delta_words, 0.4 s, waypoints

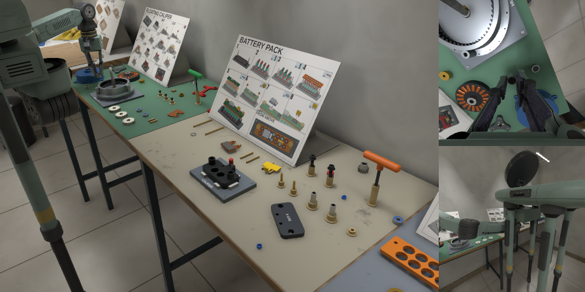R -556 494 1497, 0 100 0, -100 0 -9, 18. Base. Camera 572, -3 52 86, 100 5 0

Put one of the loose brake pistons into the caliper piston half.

R right 35 up 92 near 48 ccw 1 close 8 B500500500
